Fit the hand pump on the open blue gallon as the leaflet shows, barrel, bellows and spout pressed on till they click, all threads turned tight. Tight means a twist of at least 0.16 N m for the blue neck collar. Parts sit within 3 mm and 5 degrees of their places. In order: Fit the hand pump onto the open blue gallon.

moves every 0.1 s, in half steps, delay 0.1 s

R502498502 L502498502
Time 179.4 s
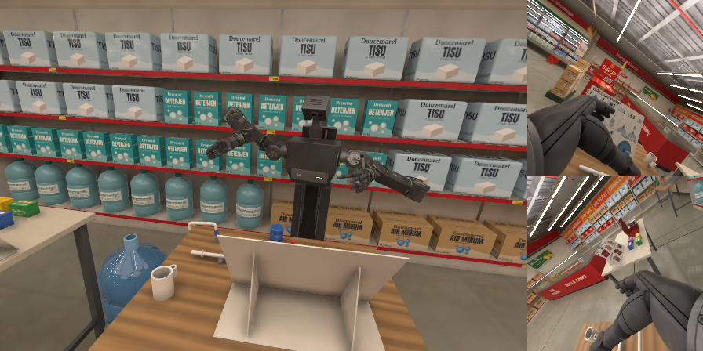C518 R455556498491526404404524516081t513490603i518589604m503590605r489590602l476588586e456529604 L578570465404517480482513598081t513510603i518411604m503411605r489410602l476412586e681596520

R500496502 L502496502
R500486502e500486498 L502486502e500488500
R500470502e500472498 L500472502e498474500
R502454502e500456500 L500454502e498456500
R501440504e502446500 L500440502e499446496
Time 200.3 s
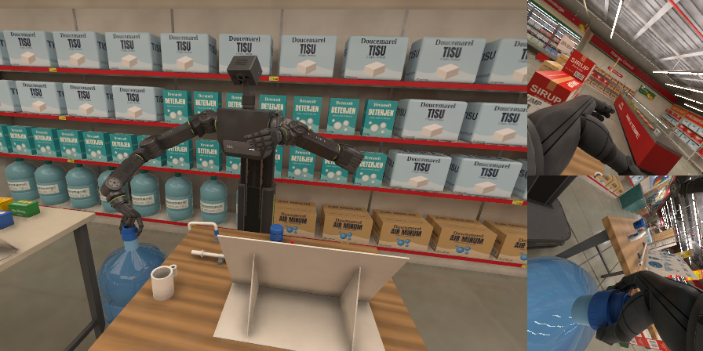C518 R371639468496591459600501493052t512507605i520571605m505571605r491535547l482535543e364568550 L489532445403517480482513598081t513510603i518411604m503411605r489410602l476412586e591558501

R500518502
hold
hold
hold
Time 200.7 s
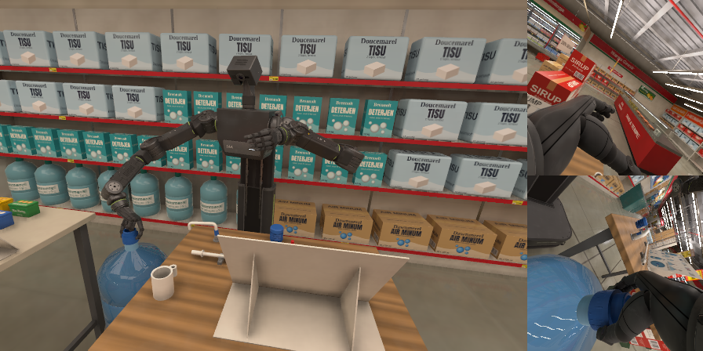C518 R371641468496591459600501493052t512507605i521571605m505571605r491535547l482535543e365569550 L488532445403517480482513598081t513510603i518411604m503411605r489410602l476412586e591558501

hold
hold
R499498504500514500500
R499498504500534500500
R502500502500568502500e475480547
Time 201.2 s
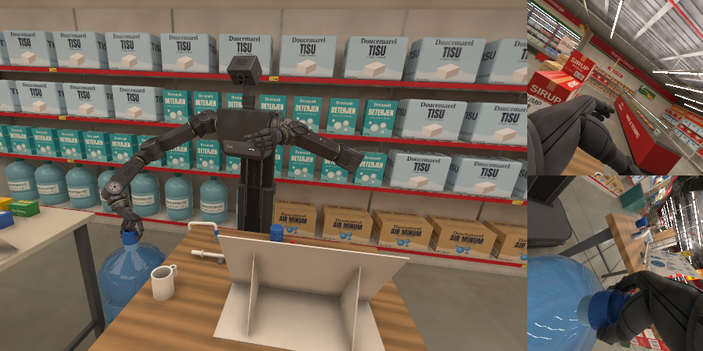C518 R371642468495591460599500489052t512507605i520571605m505571605r491535547l482535543e364569551 L488532445403517480482513598081t513510603i518411604m503411605r489410602l476412586e591558501

R502500502502594502500
R502498502500594500500e471454532
R502500502498580500500
R502500502496564499500
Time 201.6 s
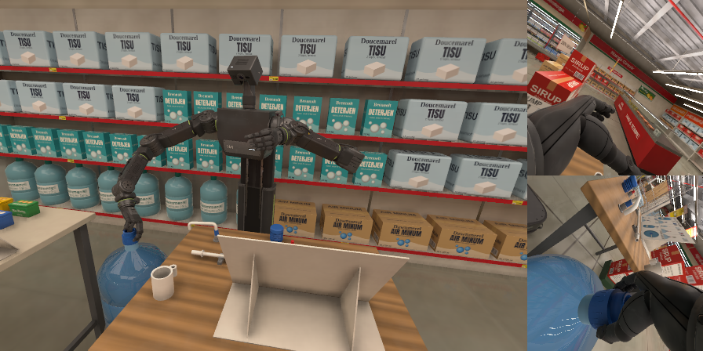C518 R371642468477592467584502446052t513508605i520573605m505572605r491535547l482535543e360563557 L489532446403517480482513598081t513510603i518411604m503411605r489410602l476412586e591558501

R504500503496556497500
R506500503496552497500t500522497i498484499r500501499
R506500501498558498500
R504500499500580500500
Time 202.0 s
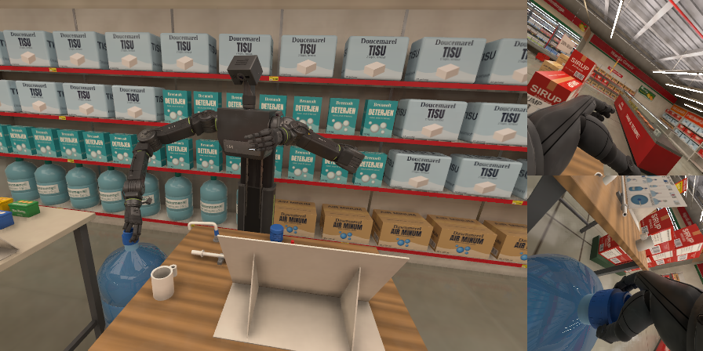C518 R371642468469591474566501425052t512508605i520572605m505572605r491536547l482535543e359560557 L489533445403517480482513598081t513510603i518411604m503411605r489410602l476412586e591558501

R503500496500604502500
R499498496497624504500
R497498495497630504500t504523496i499486498
R496498497497612504500
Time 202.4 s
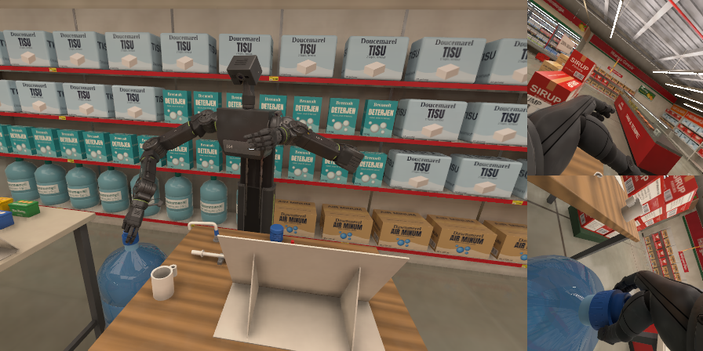C518 R371642468461592493523502403052t511508605i519572605m505572605r491536546l482535543e364572560 L488532446403517480482513598081t513510603i518411604m503411605r489410602l476412586e591558501

R498498500497584504500
R500498502497552504500
hold
hold
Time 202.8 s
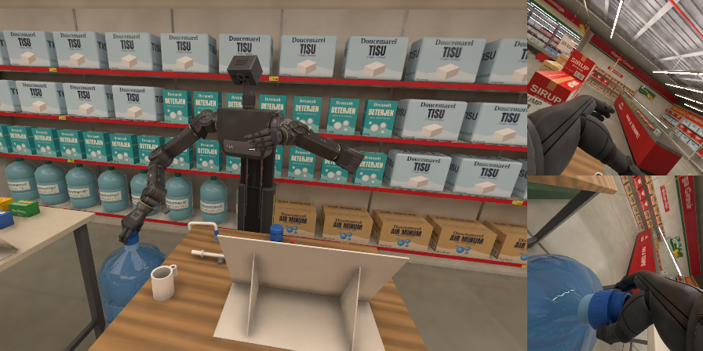C518 R371642468461591512471500404052t513507604i520572605m505572605r491536547l482535543e372582555 L489533445403517480482513598081t513510603i518411604m503411605r489410602l476412586e591558501

hold
hold
R500498502500502500500t500518498i499488500m500490499
R500498502500504500500t500507500i500495500m500496500
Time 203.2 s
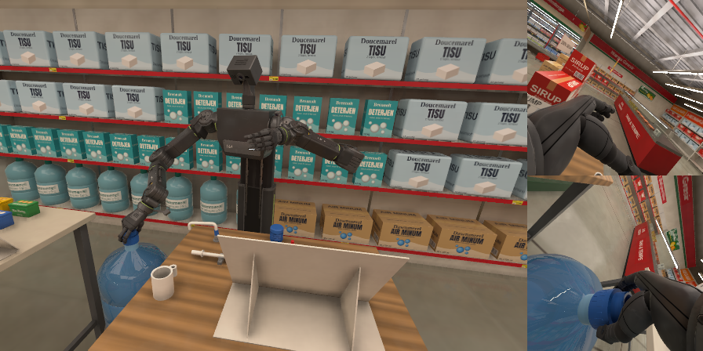C518 R371642468461591514467500406052t513508604i520572605m505572605r491536547l482535543e373582554 L488532445403517480482513598081t513510603i518411604m503411605r489410602l476412586e591558501

R500496502t500499500i500501500m500501500
R500494502t500499500m500501500
R499492504500488498500t500498500i499502500m500502500
R499492504501468496500t500498500i499502500m500502500
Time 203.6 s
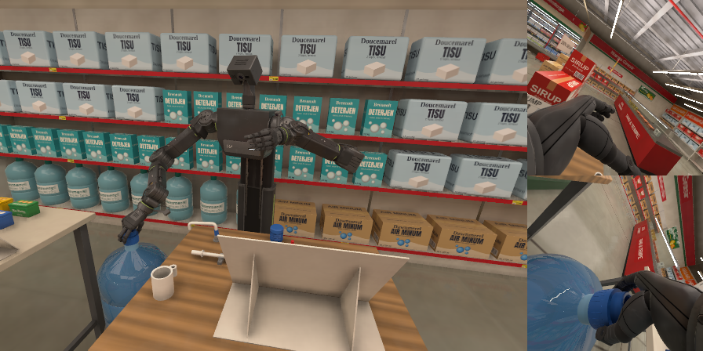C518 R371642468462591514466500406056t513506605i520575605m505574606r491536547l482535543e373582554 L488532445403517480482513598081t513510603i518411604m503411605r489410602l476412586e591558501

R499490506506434489500t500494500i500505500m500505500r500500501l500500501
R499490508513404480500t500490500i500509500m500509500r500499503l500500502
R497490508522388473500i500507500m500507500l500499503
R493488505527384468500t500495500i500503500r500498505l501498505
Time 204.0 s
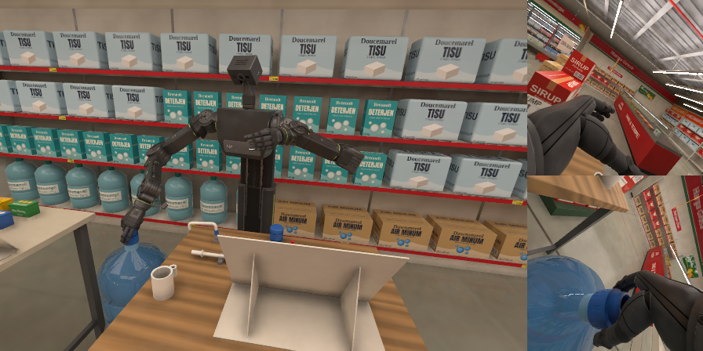C518 R371641468464593506502507400071t513498605i520582605m505581606r491536548l482535544e368577558 L488532445403517480482513598081t513510603i518411604m503411605r489410602l476412586e591558501

R492486499533382468500t500499500r500500504l500499503
R493486493540378474500l500500503
R497490492541368480500r500501504l500500501
R505490493536360487500r500500503l501499502
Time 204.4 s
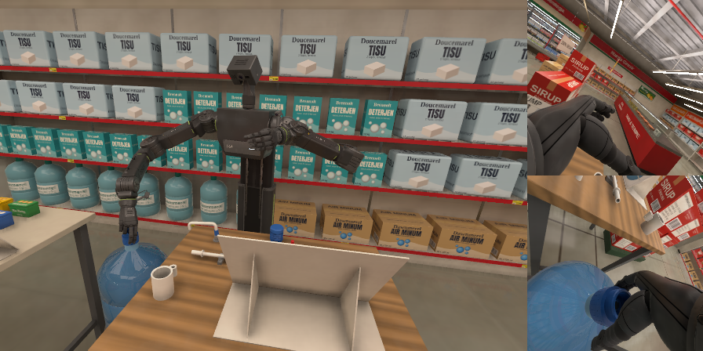C518 R370640469474596507563523426075t513495605i520583605m505583606r492535553l482533548e363567553 L488532446404517480482513598081t513510603i518411604m503411605r489410602l476412586e591558501

R510490497527356492500l501500501e555492385
R510492501515356496500r500499501e550476396
R506492503506372499500l500500501e539464413
R502492502502398498500e532466434
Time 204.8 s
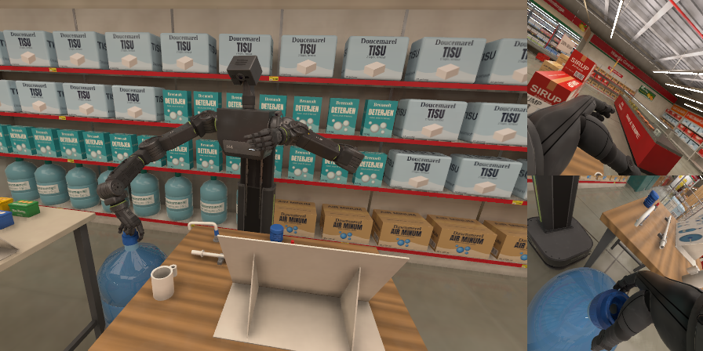C518 R371640468474597498596526504075t513496605i520583605m505583606r492534556l482533550e372564532 L488532445404517480482513598081t513510603i518411604m503411605r489410602l476412586e591558501

R500494502502432500500e523474455
R500496502502462500500
hold
hold
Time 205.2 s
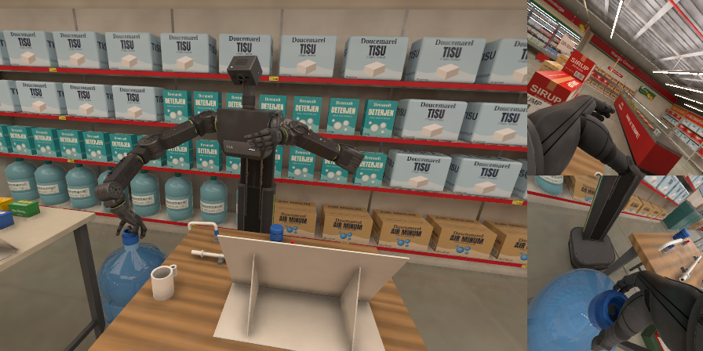C518 R371639468476597491591526533075t513496605i520583605m505583606r492534556l482533550e374561527 L488532445403517480482513598081t513510603i518411604m503411605r489410602l476412586e591558500

hold
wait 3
R499502504500498500500t500504500i500494500m500496500
R499504504500496500500
Rt500504500i500495500m500496500e505496491
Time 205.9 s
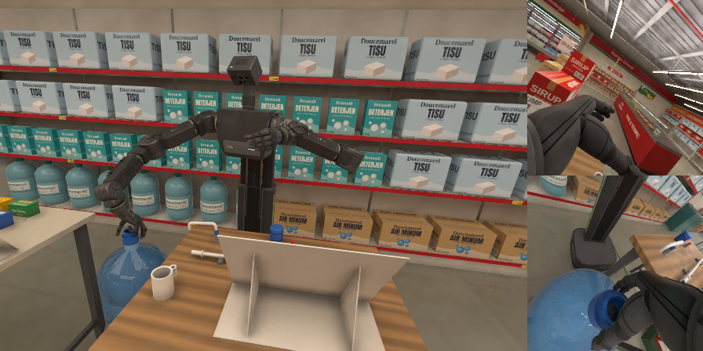C518 R371639468476597491590526534070t513498605i520580605m505581606r492534556l482533550e374561527 L488532445403517480482513598081t513510603i518411604m503411605r489410602l476412586e591558501

R502504502500496500500t500504500i500495500m500496500
Rt500504500i500494500m500496500
Rt500504500m500496500
R500498502t500504500i500499500m500495500
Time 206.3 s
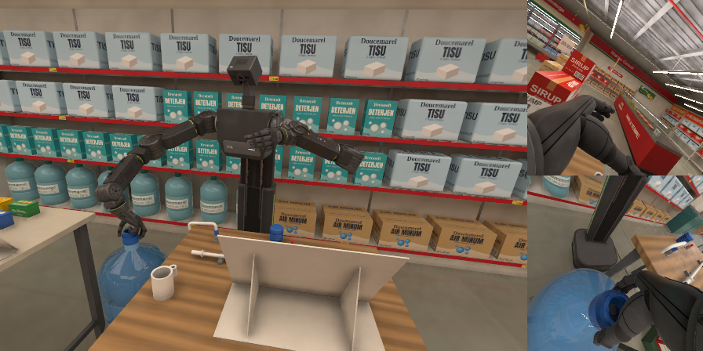C518 R371640468476597491590525536061t513502605i520575605m505577606r492534556l482533550e375561526 L488532445403517480482513598081t513510603i518411604m503411605r489410602l476412586e591558500

Rt500504500m500495500
Rt499500500i500499500m500500499
R500498502498502500500t500508500i499494500m500496499r500500499l500500499
R500498502498512500500t501517499i499489500m500491499r500500497l501500498
R500498502500526500500t501523498i499486500m500488499
R500498502500558500500l501500498
